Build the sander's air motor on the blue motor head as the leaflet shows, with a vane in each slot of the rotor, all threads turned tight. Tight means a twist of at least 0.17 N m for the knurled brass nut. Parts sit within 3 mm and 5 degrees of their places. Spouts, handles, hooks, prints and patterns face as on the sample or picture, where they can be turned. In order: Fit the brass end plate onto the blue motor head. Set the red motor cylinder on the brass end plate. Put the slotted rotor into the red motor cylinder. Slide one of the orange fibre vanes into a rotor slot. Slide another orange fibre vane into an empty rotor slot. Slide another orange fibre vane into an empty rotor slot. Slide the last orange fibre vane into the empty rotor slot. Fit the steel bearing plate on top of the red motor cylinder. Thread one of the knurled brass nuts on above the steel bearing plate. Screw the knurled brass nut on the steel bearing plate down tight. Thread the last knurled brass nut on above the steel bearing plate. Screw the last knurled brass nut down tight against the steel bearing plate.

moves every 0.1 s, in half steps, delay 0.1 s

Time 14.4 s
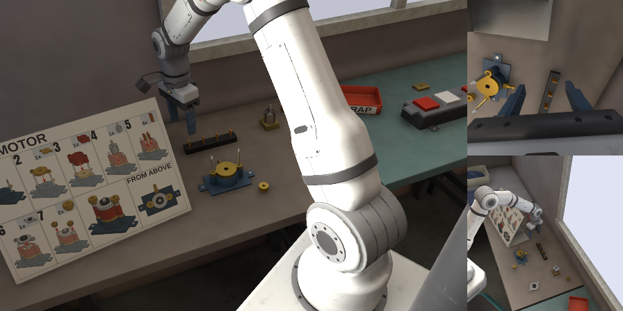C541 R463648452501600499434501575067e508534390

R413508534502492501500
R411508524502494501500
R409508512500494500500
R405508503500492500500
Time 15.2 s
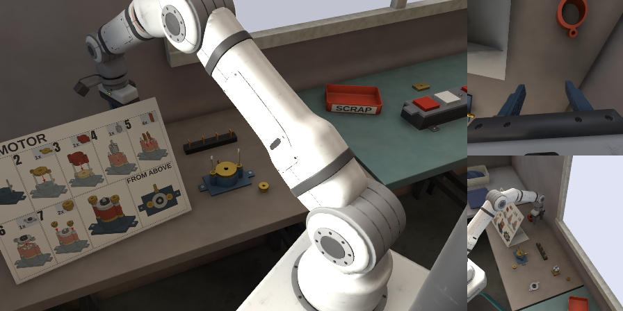C541 R423652456500600500426501567067e486555397

R390520460502492501500
R401526464501494503500
R420532472499494502500
R441536479
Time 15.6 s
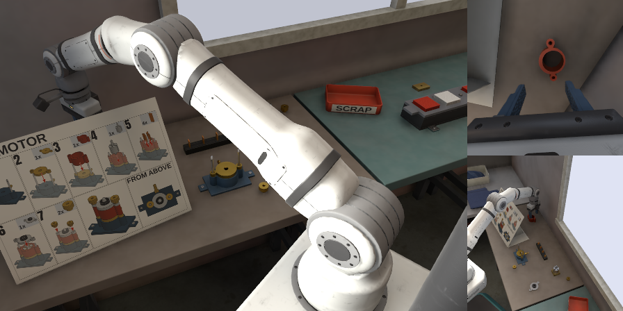C541 R401657448500600500423500564067e473568395

R466536488500498500500
R485530494
R496518498
R500506500
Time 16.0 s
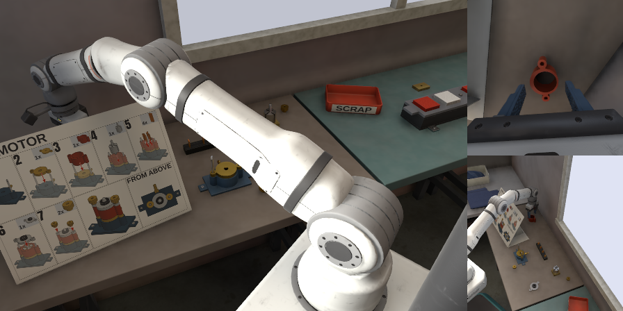C541 R395663446501600500422501562067e467578395

hold
hold
hold
R501508498
R500516496
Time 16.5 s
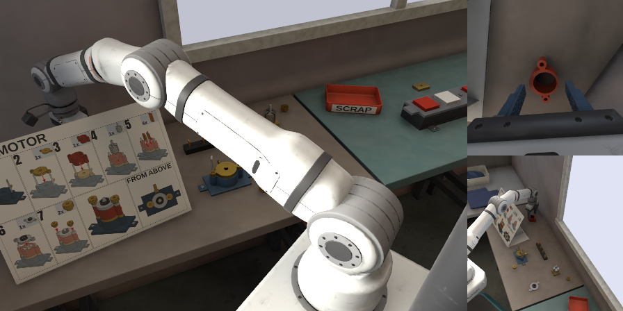C541 R395664446501600500422501563067e467578395

R500528496
R499532497
R501530498
R500520500
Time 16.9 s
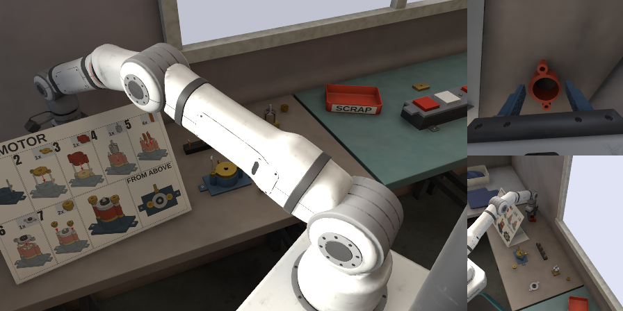C541 R395670446501600500422501563067e467580395

R500510500
hold
hold
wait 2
R500498500500498500460
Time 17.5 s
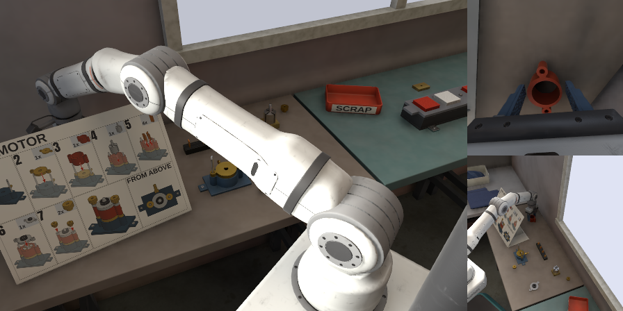C541 R395672446501600500422501563067e466582395

R501498498500498500460
R501500498500500500460
R500500500500500500460
R500500500500500500460
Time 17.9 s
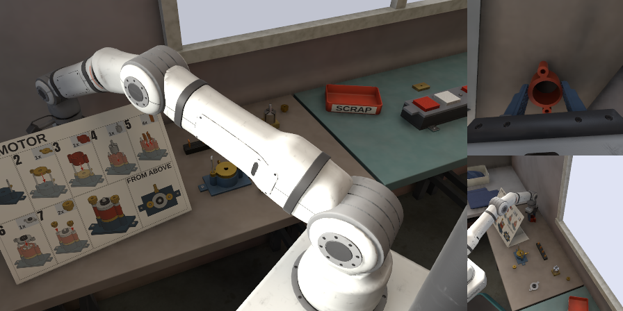C541 R395672445501600500422501562053e466581395

R500500500500500500490
R502498501500500500490
R502486501500500500490
R508472502500502500500
R521456507502504501500
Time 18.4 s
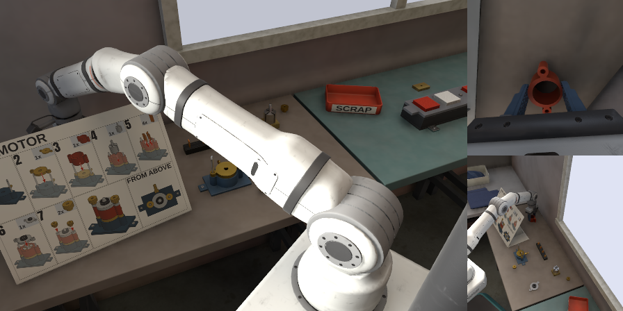C541 R395671446501600500421501562053e467581395

R541450513502506501500
R566448525499508502500
R587452532498512499500
R602456538500514500500
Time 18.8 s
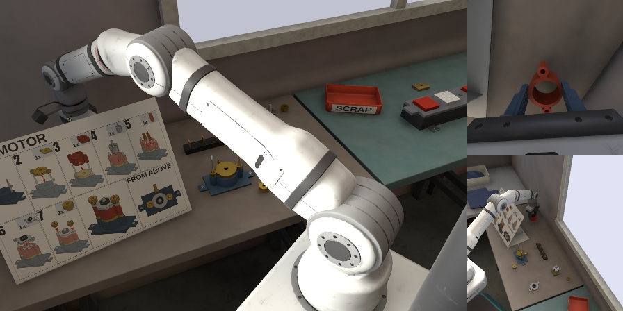C541 R403662448500600500424500565053e472570395

R611462538500516500500
R615466536500516500500
R613470530498516499500
R605472517499516497500
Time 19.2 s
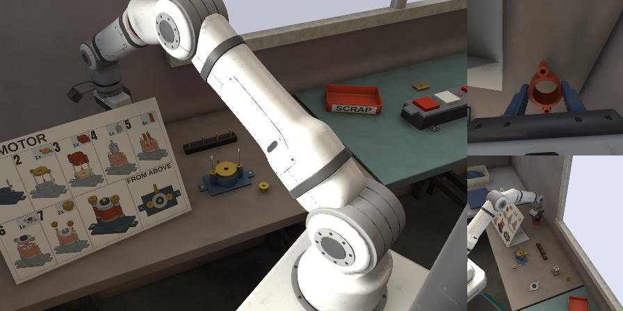C541 R425655456499600500432500573053e485556398

R599474506501514498500
R594474495501514498500
R592474486500514500500
R589474476500514500500
